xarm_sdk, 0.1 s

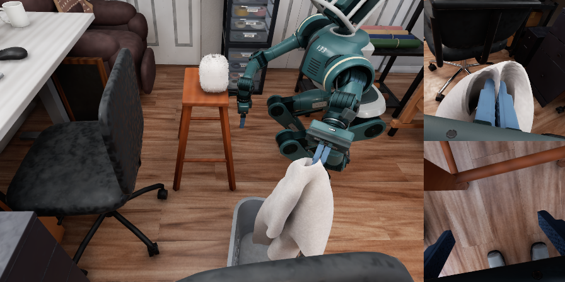R 415 35 443, 0 0 -100, 0 -100 0, 110. L 314 666 801, 46 76 -45, 86 -52 1, 2. Camera 614 1120 1342, -3 -71 -70, -100 2 3
right.set_servo_cartesian([415.1, 34.5, 442.8, -180.0, 0.0, 0.0])
right.set_gripper_position(850)
left.set_servo_cartesian([314.0, 666.0, 800.9, 179.2, -63.4, 59.7])
left.set_gripper_position(18)

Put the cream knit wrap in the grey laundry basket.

left.set_servo_cartesian([313.7, 665.3, 743.6, 179.3, -57.2, 59.6])
left.set_gripper_position(0)
